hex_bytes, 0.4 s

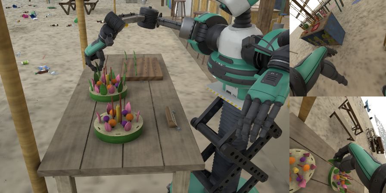R -202 369 995, 8 96 26, -100 8 -2, 3, tips 15 37 124, 24 55 125, 6 56 125, -10 41 59, -22 41 54. L 266 330 508, 1 100 0, 72 0 69, 96, tips 15 12 123, 21 -106 124, 4 -106 125, -13 -107 122, -28 -104 102. Base. Camera 612, 0 45 89, 100 0 0

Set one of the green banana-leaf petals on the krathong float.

95688BB938DF84BB27FFF800800800800800800802811807800800800800800800800800800800800800000800800800800800800800800800800800800800800800800800800
